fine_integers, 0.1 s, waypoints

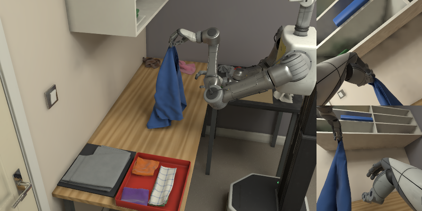R 550 -156 250, 83 44 -34, 54 -49 69, 49, tips 13 18 134, 25 83 135, 6 83 135, -12 83 131. L 703 -15 539, 70 0 -72, -72 1 -70, 0, tips 18 -46 135, 27 -56 136, 8 -54 135, -11 -51 132. Base. Camera 378 1663 1195, 20 -83 -53, -97 -24 0
55023,-15619,25003,19214,14760,16839,4884,1329,1820,13368,2458,8338,13516,641,8310,13506,-1168,8337,13149,70260,-1483,53913,-17634,17789,-7185,0,1771,-4609,13510,2670,-5606,13633,818,-5401,13494,-1140,-5111,13151,0,0,0

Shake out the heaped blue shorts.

54940,-14265,25300,20057,13744,17061,4899,1310,1804,13374,2460,8334,13519,639,8295,13501,-1164,8292,13145,71449,-1606,55080,-17923,17903,-6827,0,2396,-9147,10741,1765,-2870,12200,570,-4145,12802,-1137,-5180,13131,9,-55,-1
